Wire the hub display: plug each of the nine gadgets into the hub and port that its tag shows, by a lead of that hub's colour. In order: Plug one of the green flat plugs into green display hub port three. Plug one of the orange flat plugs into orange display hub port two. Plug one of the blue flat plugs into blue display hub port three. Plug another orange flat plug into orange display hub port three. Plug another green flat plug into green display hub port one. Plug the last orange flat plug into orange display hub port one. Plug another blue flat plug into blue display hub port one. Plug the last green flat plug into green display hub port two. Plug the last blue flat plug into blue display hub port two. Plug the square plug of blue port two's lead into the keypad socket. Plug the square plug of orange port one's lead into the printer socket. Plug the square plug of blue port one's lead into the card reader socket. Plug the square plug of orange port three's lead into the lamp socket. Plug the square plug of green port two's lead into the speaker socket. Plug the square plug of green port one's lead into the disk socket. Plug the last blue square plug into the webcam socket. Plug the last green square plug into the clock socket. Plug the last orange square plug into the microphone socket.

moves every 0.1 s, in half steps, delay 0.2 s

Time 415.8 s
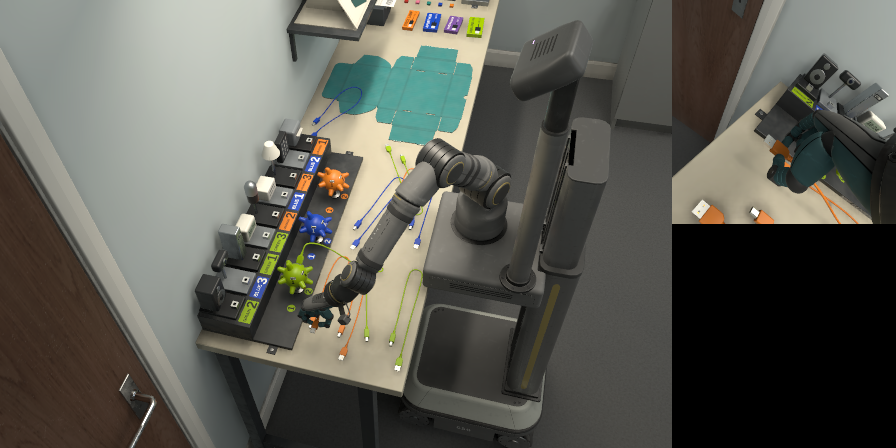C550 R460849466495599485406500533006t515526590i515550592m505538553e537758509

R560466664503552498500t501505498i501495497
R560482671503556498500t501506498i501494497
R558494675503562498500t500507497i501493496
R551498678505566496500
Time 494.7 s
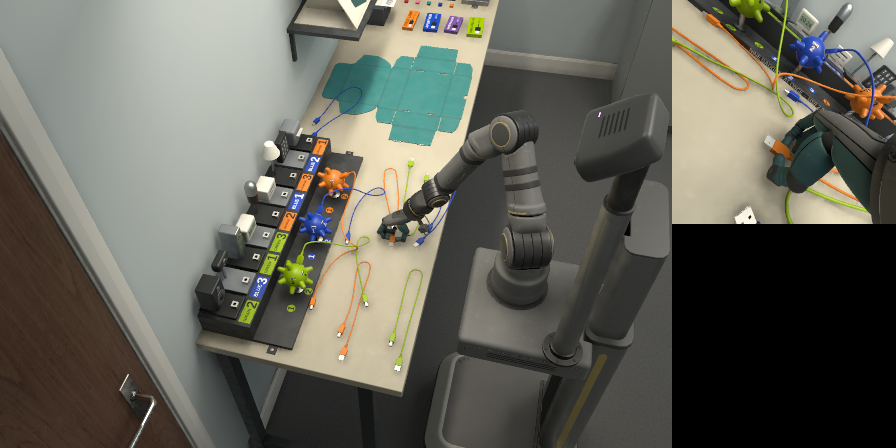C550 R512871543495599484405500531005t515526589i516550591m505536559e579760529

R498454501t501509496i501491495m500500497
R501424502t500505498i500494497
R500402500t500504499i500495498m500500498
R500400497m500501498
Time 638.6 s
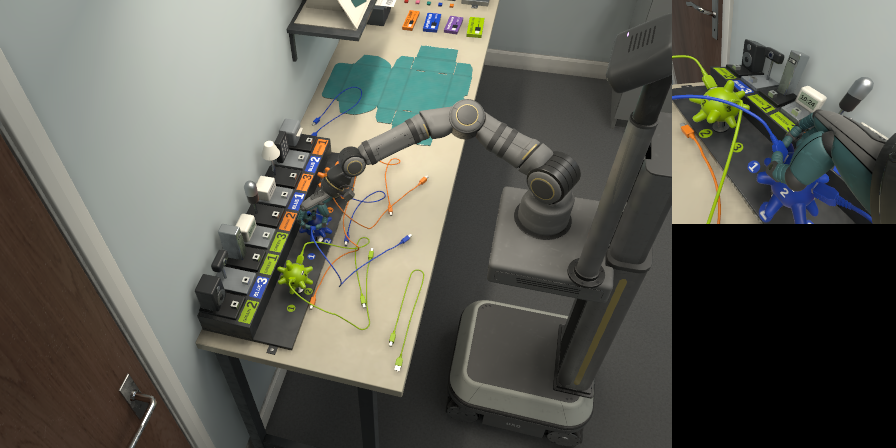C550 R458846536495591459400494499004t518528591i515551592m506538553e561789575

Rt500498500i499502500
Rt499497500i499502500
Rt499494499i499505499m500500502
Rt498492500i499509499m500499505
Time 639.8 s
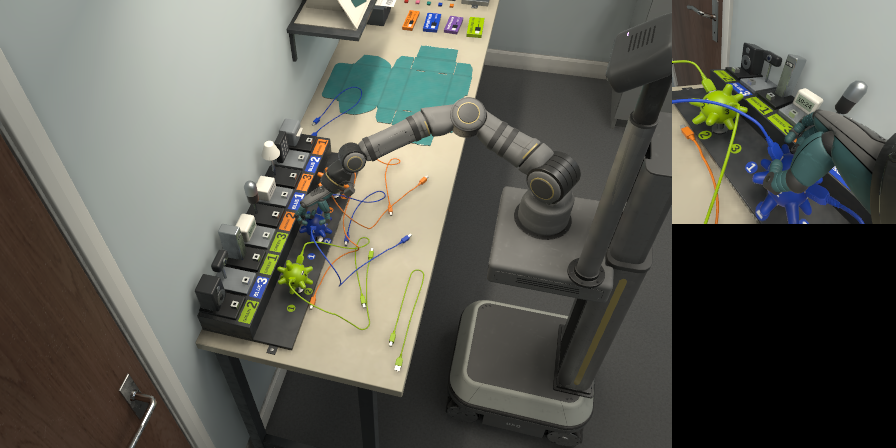C550 R458842538495591458400494498018t514518590i514560591m506537562e562788576

R548364498
R544382493
R536408491
R522442494
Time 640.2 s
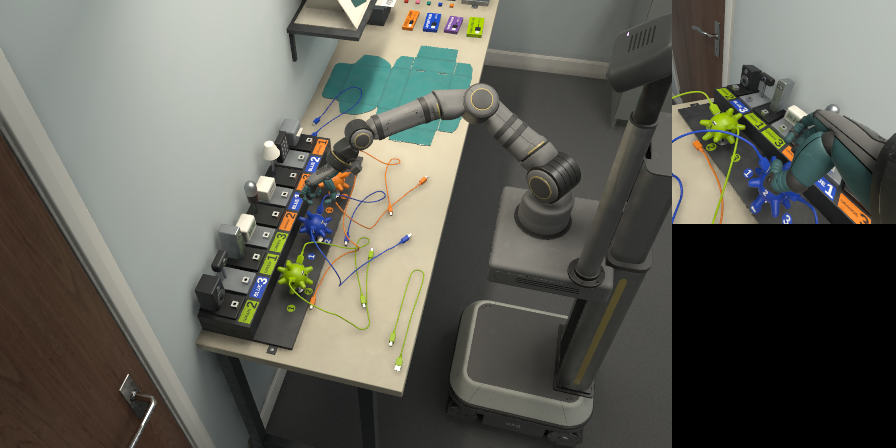C550 R464823539495591459400493499018t514518590i514560591m506537562e569779577

hold
hold
hold
hold
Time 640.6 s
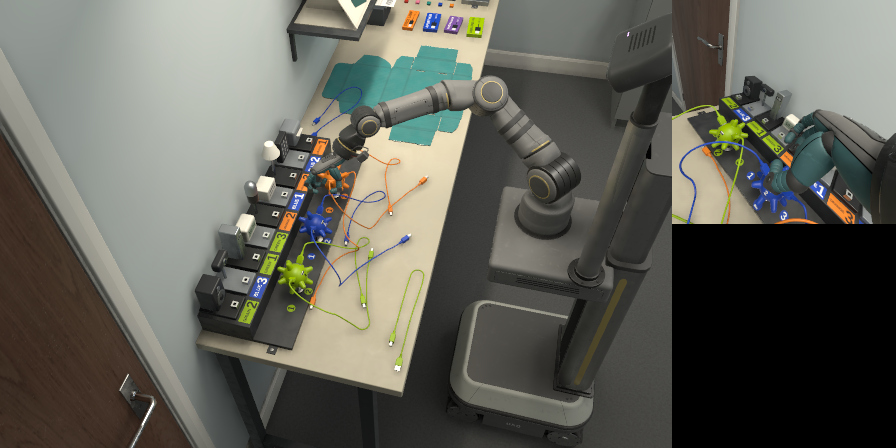C550 R468813538495591459400494498018t514518590i514560591m506537562e573773577

hold
hold
hold
B507500500
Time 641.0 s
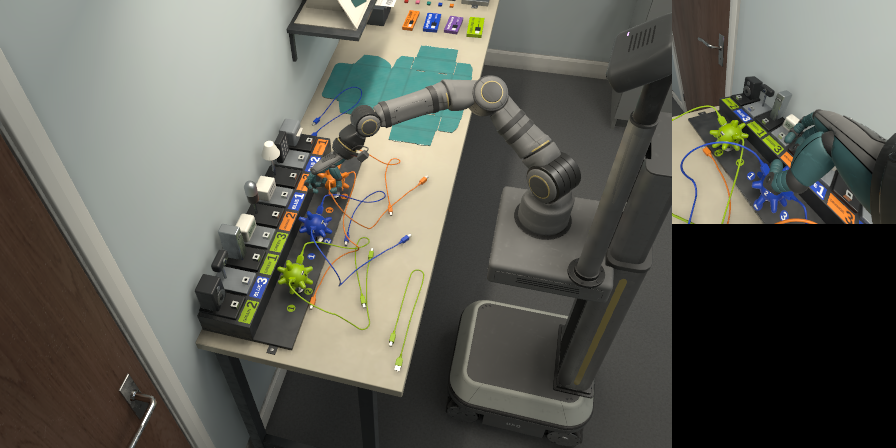C550 R468813538495591458400494498018t514518590i514560591m506537562e573773577

B520499500
R497502502 B535499500
B548499500
B556499500
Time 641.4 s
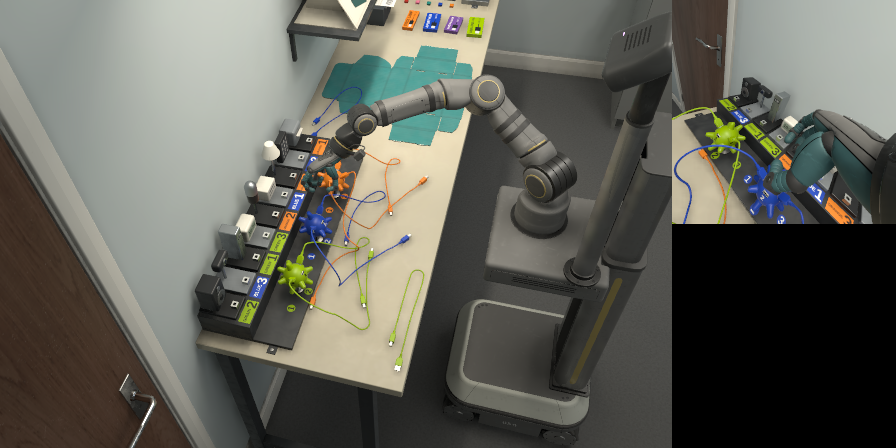C550 R464813540495591459400493498018t514518590i514560591m506537562e570773578

B560498500
B559498500
B553498500
B543499500
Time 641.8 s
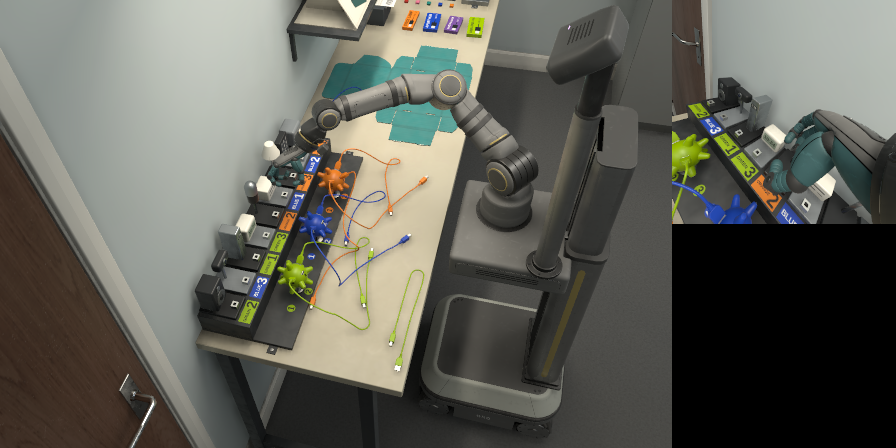C550 R441813547495591458400494498018t514518590i514560591m506537562e549773585

B531499500
B516500500
hold
hold
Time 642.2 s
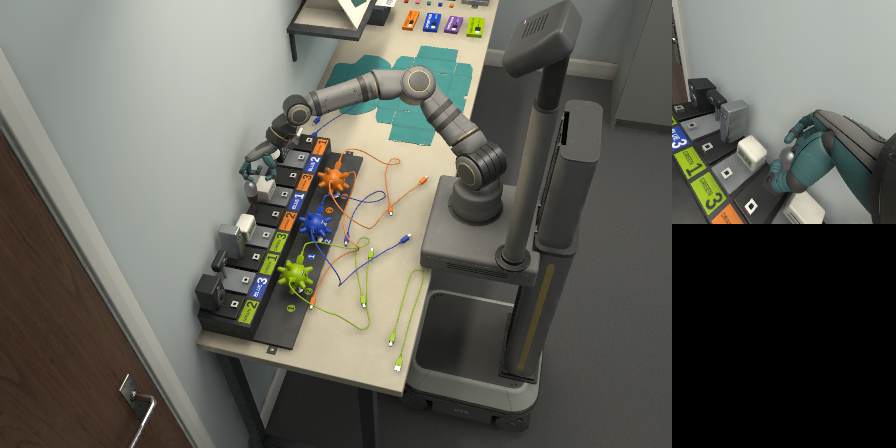C550 R424813553495591458400494498018t514518590i514560591m506537562e531773591

hold
hold
hold
hold
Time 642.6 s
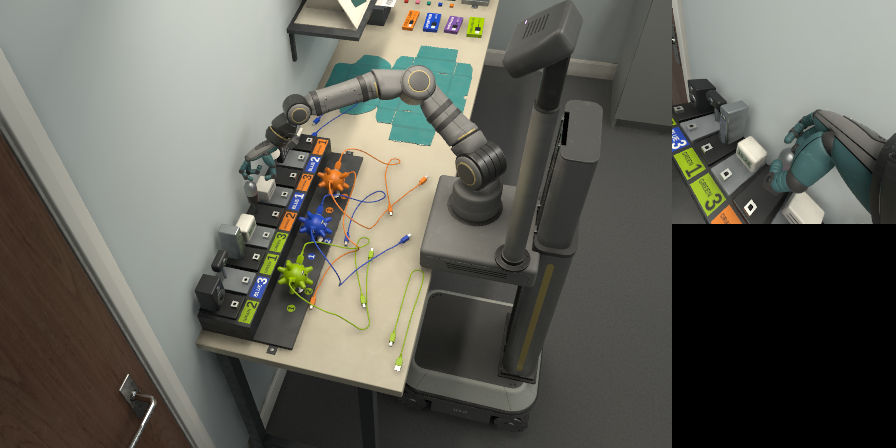C550 R425813553495591458400494498018t514518590i514560591m506537562e530773591

R520498476503492500500t500501500i500499500
R541498448507480500500t500502500i500498500
R572498408514462499500t500505499i501495499m500500498
R595498382520446500500t500500501i500500501m499500500
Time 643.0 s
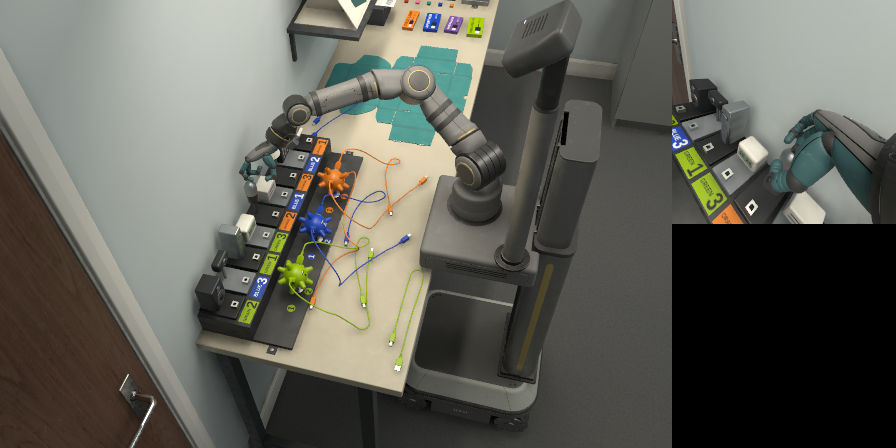C550 R426813551496591459400494496017t514519590i514559591m506537562e530772591

R609498361524430502500t500499501i500502501
R615498352528420504500m500500501e497492490
R618498350527410507500t500499500i500501500
R618498350527402510500
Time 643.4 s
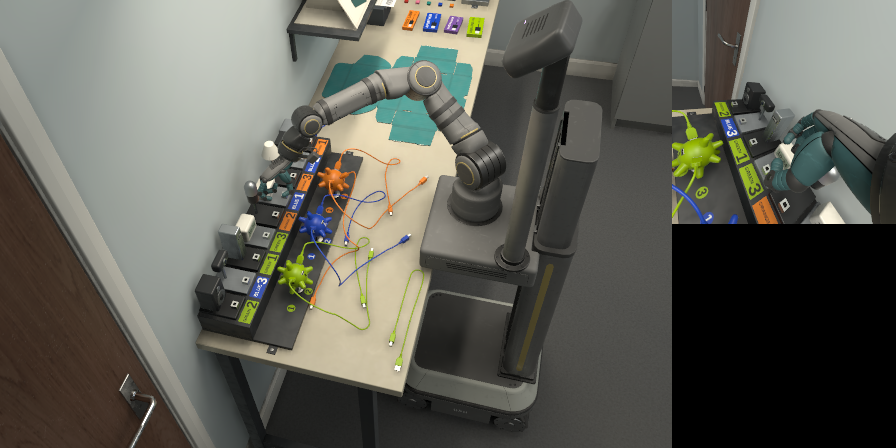C550 R440813533505595469406495468015t514520591i514559592m505537562e533768590

R617498355524396512500
R615498359521394515500
R612498362516394515500
R612498364512394516500e439532443
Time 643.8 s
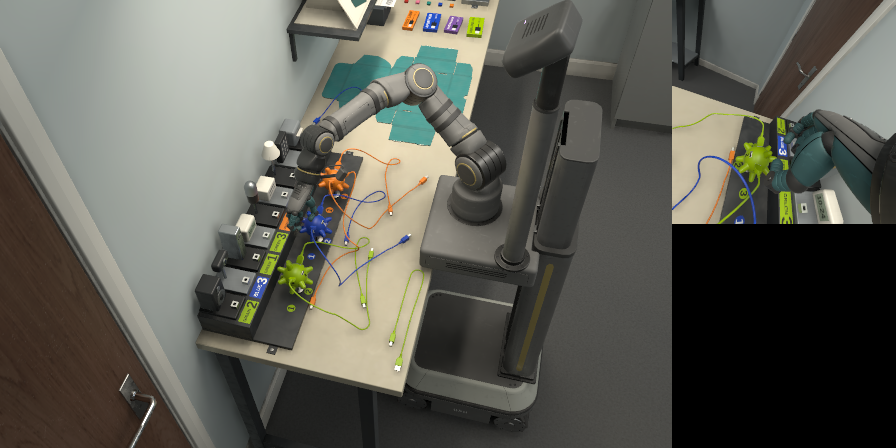C550 R459813510511599489435499424016t514520591i514559592m505537562e530769588

R611498367509394519500e437534434
R611498370504394519500e438536424
R612500369500394520500
R612504369495394521500
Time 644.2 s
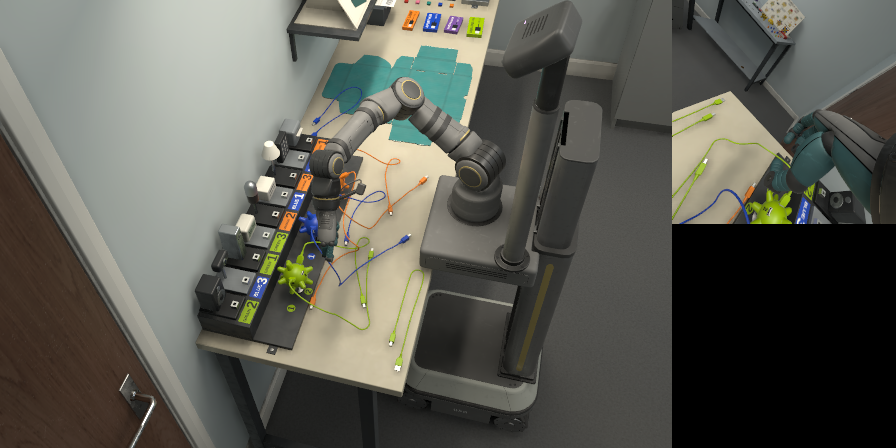C550 R476813489504600501487502401016t514520591i514559592m505537562e521773580

R616514367491394519500
R614532370487396519500
R600572385483400517500e461570392
R583612407480404517500e465588407
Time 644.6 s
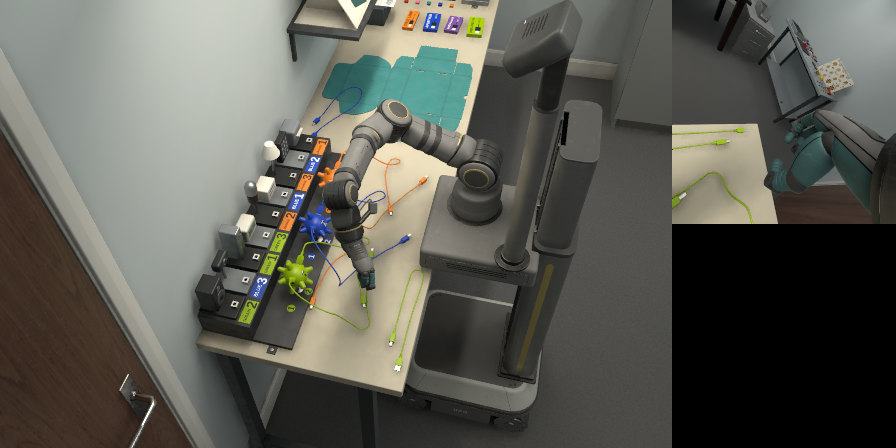C550 R493814468493600498543502410016t514520591i514559592m505537562e512778565

R563648430479412515500e470604428
R548664448478420514500e478606442
R539664462480434510500e486600453
R532650472483446507500e493590460
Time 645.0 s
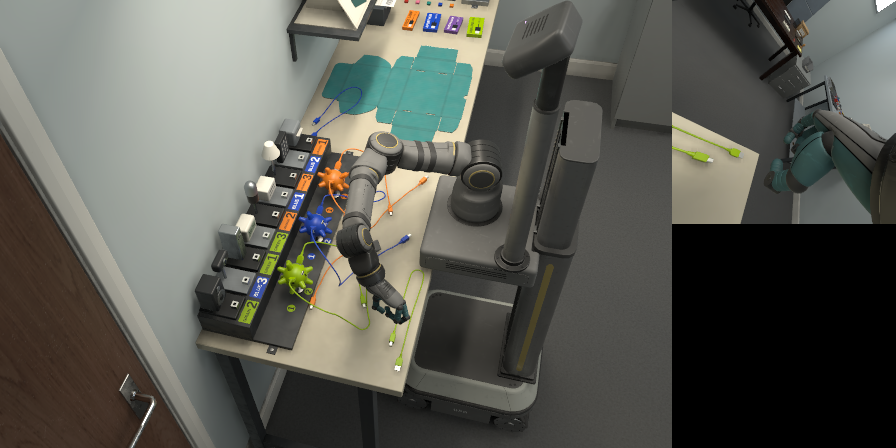C550 R505831452488598484582500443016t514520591i514559592m505537562e506790549

R521622482488464507500e497576472
R512594489492478503500e500554480
R505562496e501532492
R501538502e501518494
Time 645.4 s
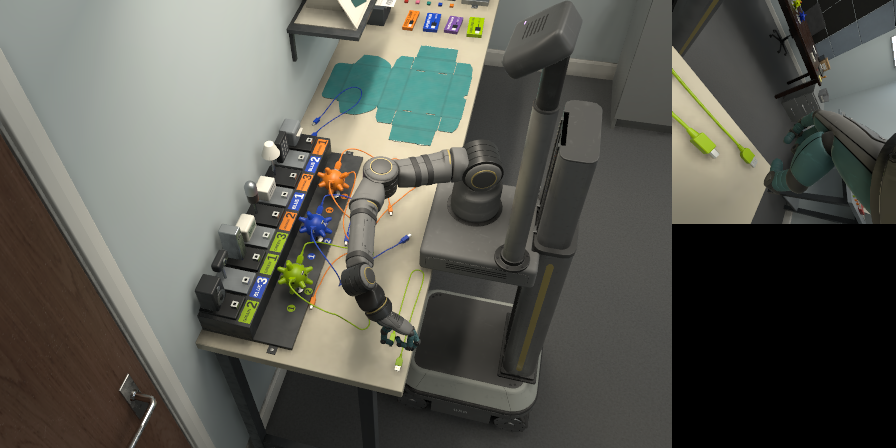C550 R510854447491596472595500468016t514520591i514559592m505537562e504805542

R501518502
hold
hold
hold
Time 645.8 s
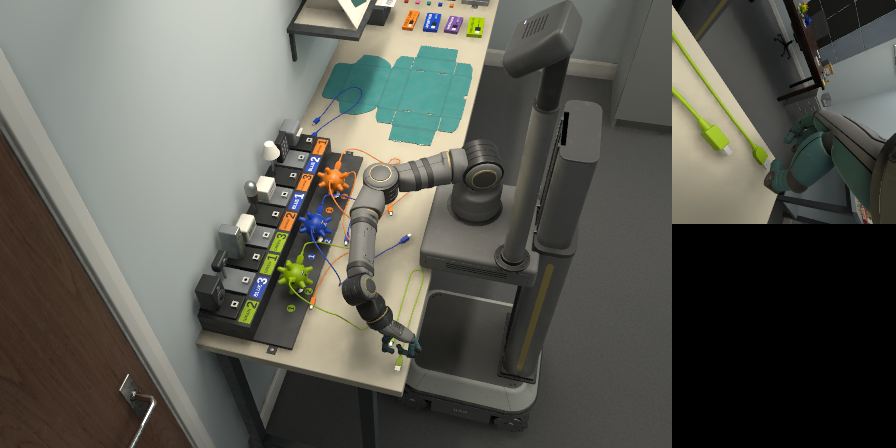C550 R510861446492595471596500471016t514520591i514559592m505537562e504809541

hold
R495518504498498501500
R494536505
R494548505
R495548504
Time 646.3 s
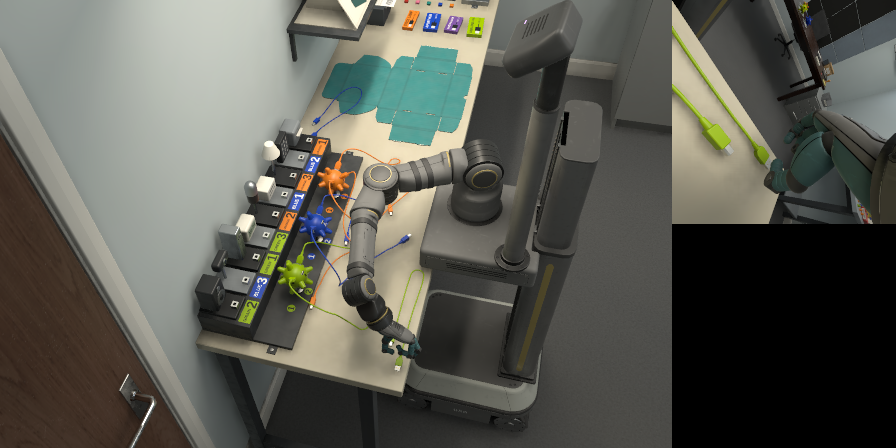C550 R510862446491595471596500471016t514520591i514559592m505537562e504809541

R497538502501500502500
R500526503
R501516502
Rt500503500i500497500
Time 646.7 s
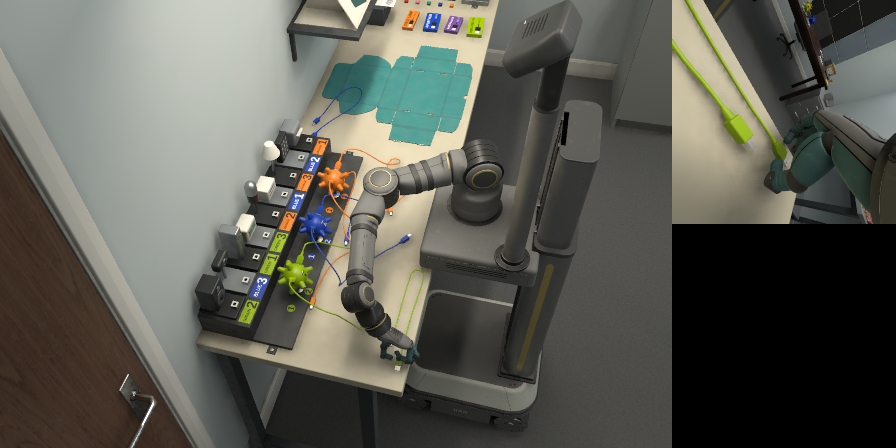C550 R509869446491595471596500472016t514520591i514559592m505537562e505813541

Rt500505500i500495500
Rt501505500
Ri501496501
Ri501496501
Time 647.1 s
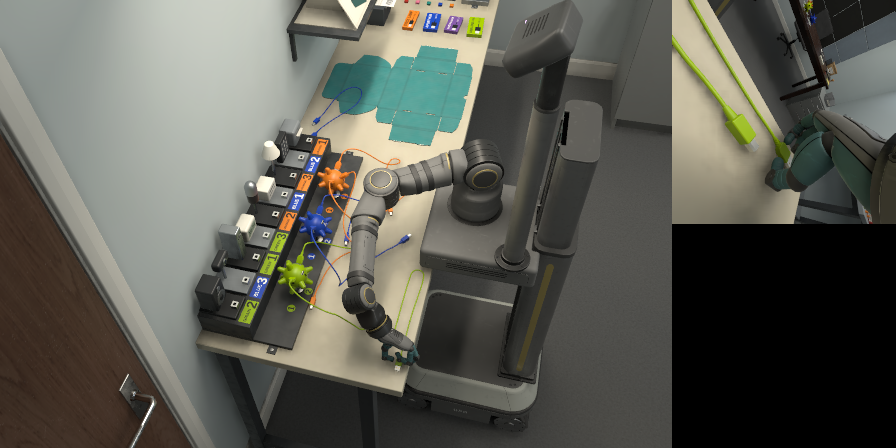C550 R509870446491595471596500471012t514523590i514556591m505537562e505813540

Ri500496501
Rt500502500i500496501
Rt500503500i500496501
Rt500501500i500499500
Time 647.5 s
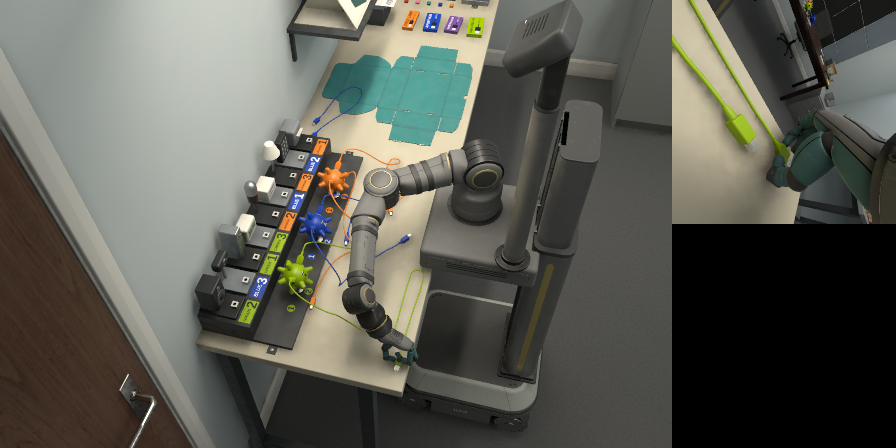C550 R509870446491595471596500471007t514525590i515552591m505537562e505813540

Rt501505498i501495498m500500498
Rt502509495i502491495m500500497
hold
Rt501510496i502490496m500500497
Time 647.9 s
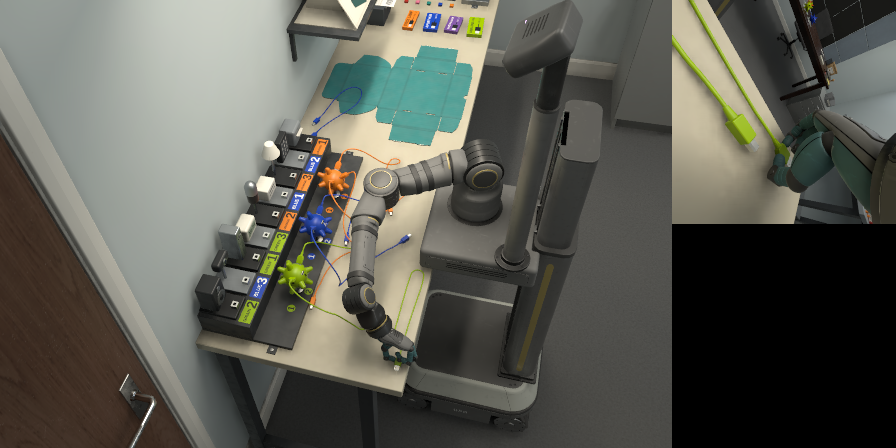C550 R509870446491595471596500471006t514526590i515551590m505537561e505813540

R498498504
R498492504m500500497
R498482504
R500468503
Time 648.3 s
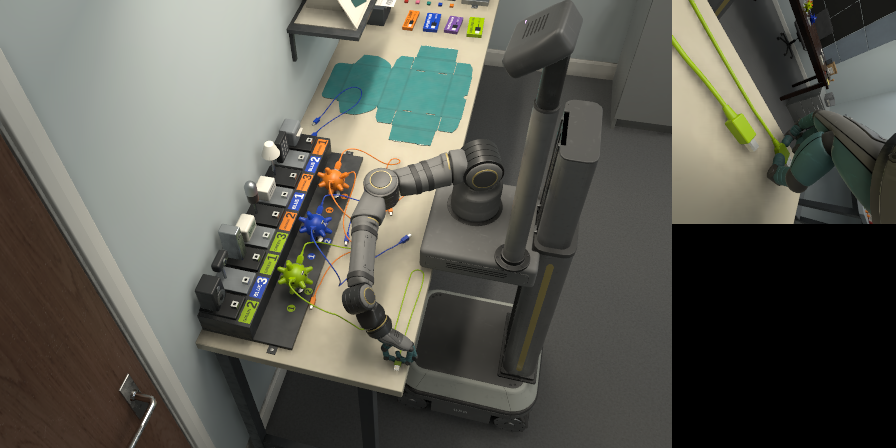C550 R509870446491595471596500471005t515526590i516551591m505537558e505813540

R500446503t501507497i500493497m500500498
R500430503t501504498i500496498m500500498e498472504
R500428503i500496498m500500498e498478504
R501440502m500500498e500480500
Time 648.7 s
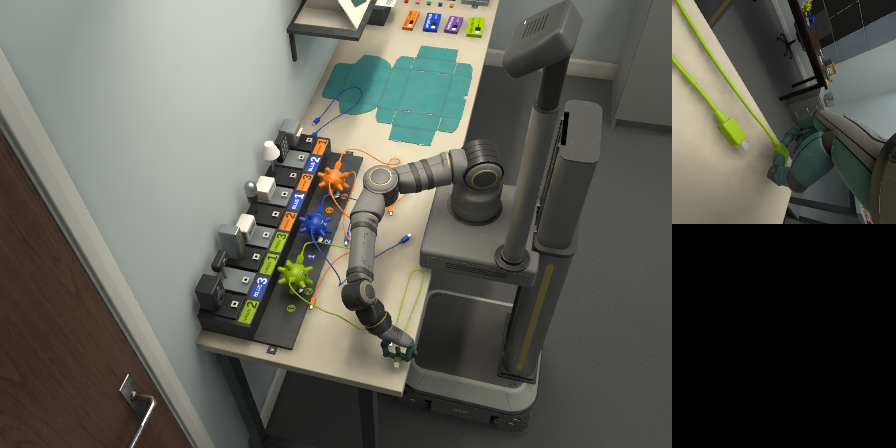C550 R509865447491595471596501471005t514526590i516551591m505537555e505811541

R501462502m500501498
R501480502
hold
hold
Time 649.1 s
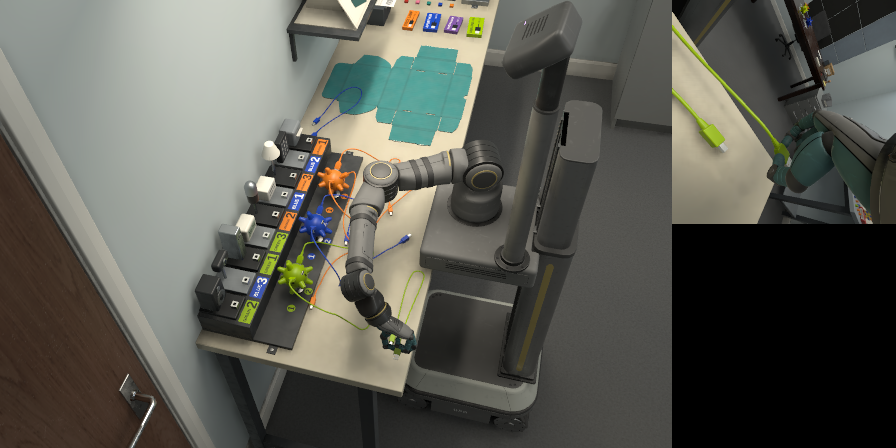C550 R509857447491595471596501471006t515526590i516551591m505538553e504807541

hold
hold
R499482513500504500500
R500462524500508500500t500503499
R499434546500516500500i500497498
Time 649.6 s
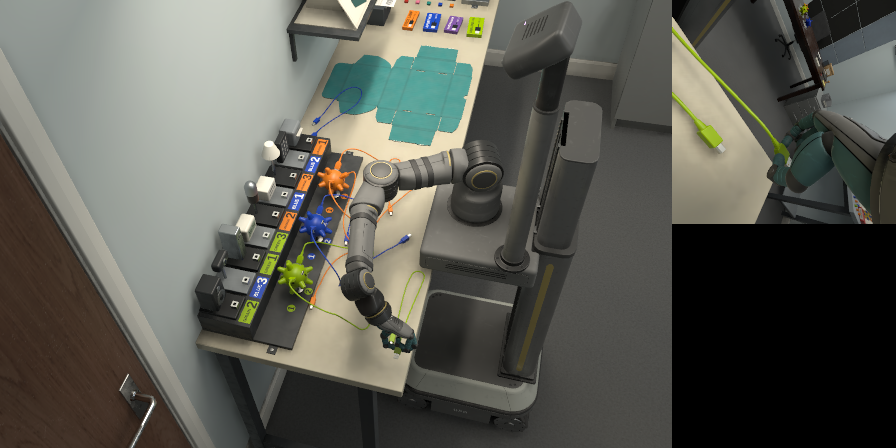C550 R509856447491595471596501471006t515526590i516551591m505538553e504807541

R497416564500524500500m500500501
R486410579500536500500
R476414589499548498500e514446621
R462428597499560498500t501504499i501496498e525448626
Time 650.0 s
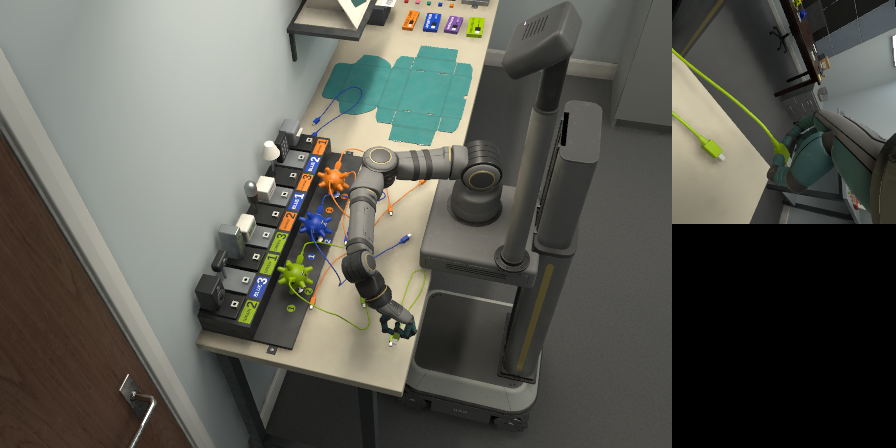C550 R509846453488595472593501463006t515526590i515551591m505538553e504802549

R451438600499568498500t501505498i501495497e536448625
R443452598500572500500t501506498i501494497m500500499e547448619
R437464593502574499500
R433476588502576499500t500507497i501493497
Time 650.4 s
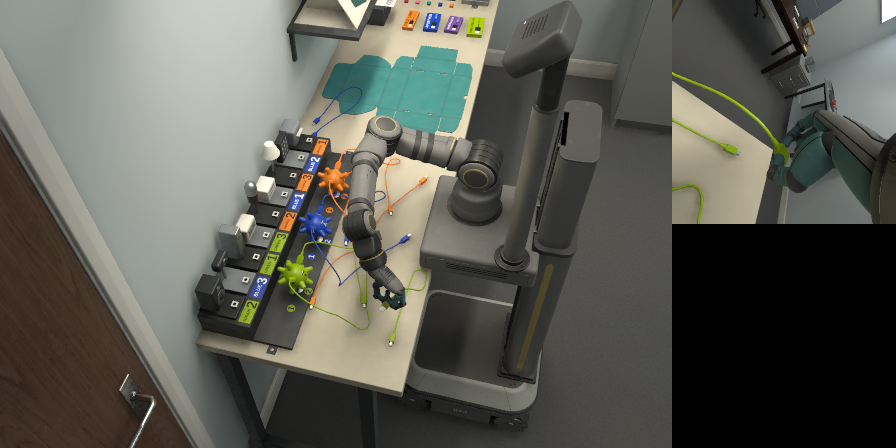C550 R502835468480595476576500435006t515526590i515551591m505538553e507793568

R427486583499576498500t500508497
R420496580498576497500
R412508576496574495500t500505499i501495498
R402520569493570493500t500503499i500496498
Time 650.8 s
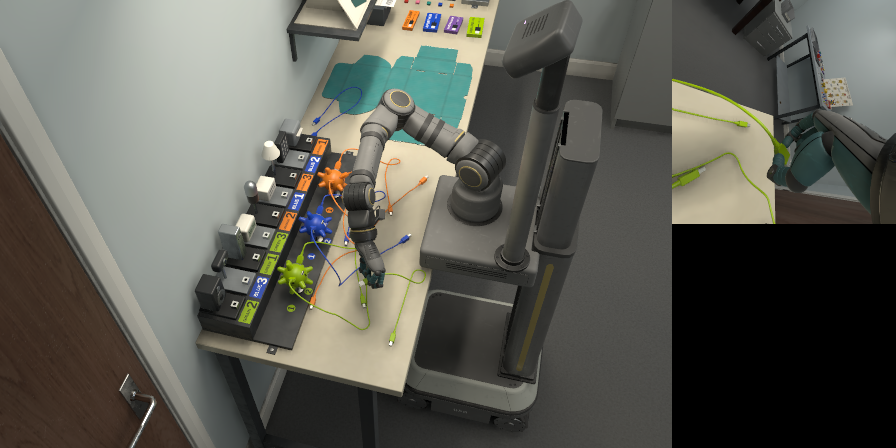C550 R492831482472595487544500410006t515526590i515551591m505538553e516785583

R396534561491564491500m500500501e521492522
R390546553490550493500
R394554545491536494500i501496498m500499502
R411552535t501504498i501495498m500500501
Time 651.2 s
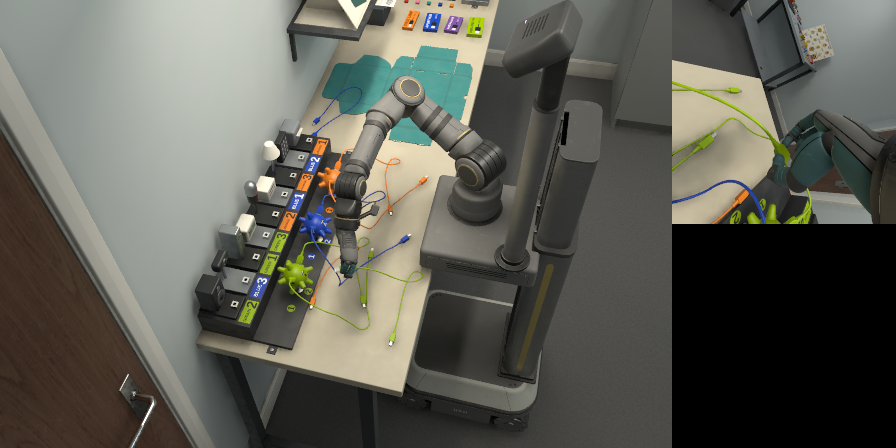C550 R477834493473596494508495400006t515526590i515551591m505538553e523780589

R436544524t501505498
R461528514500504500500t501507497i501494497m500500499
Rt500506498i501495498
Rt500504499i501497499
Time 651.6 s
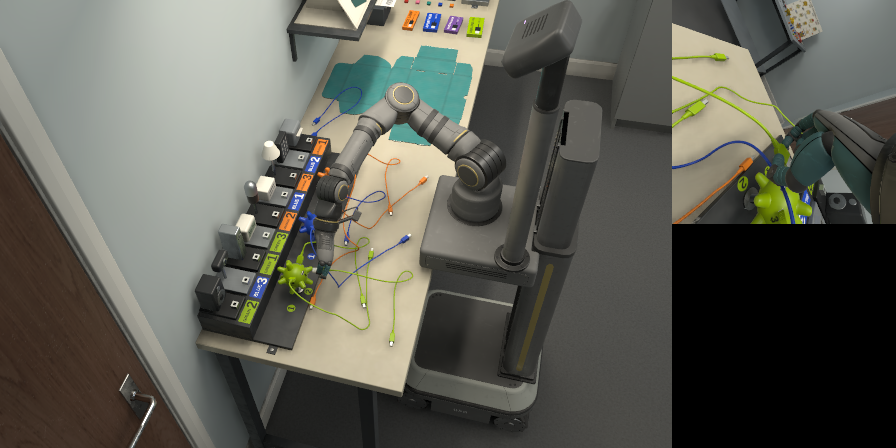C550 R463842498474596493496492400006t515526590i515550591m505538554e520785590

hold
Rm500500501
Ri500496498
hold
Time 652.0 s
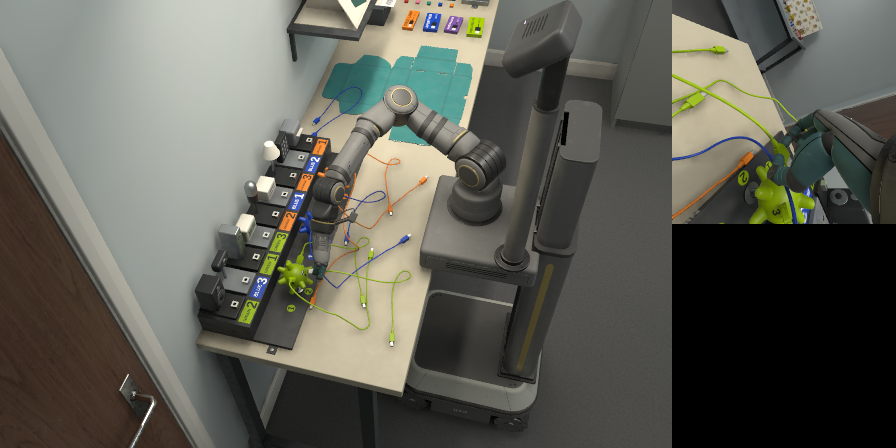C550 R461844499474596494495492400006t515526591i516551592m505537553e519787589

hold
hold
R501490502
R502480499
R497466500
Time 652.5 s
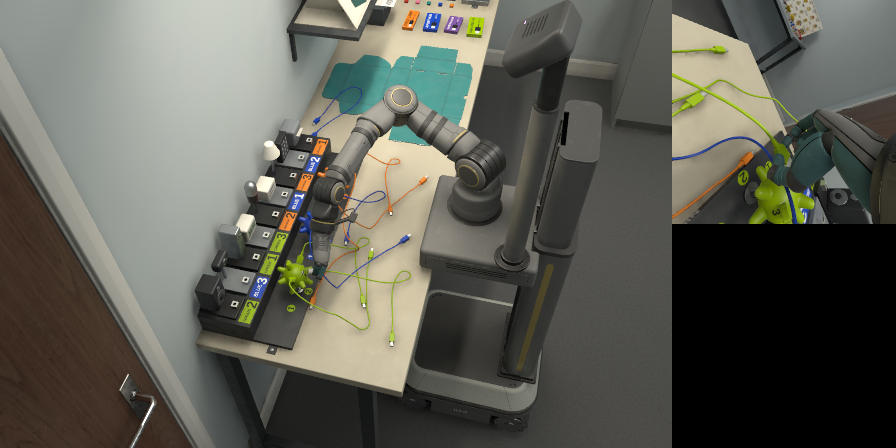C550 R461844498474596494495493400006t515526591i515551592m505537554e519787589

R493458500499502498500
R479458505498502494500
R470468510499502491500
R473492510
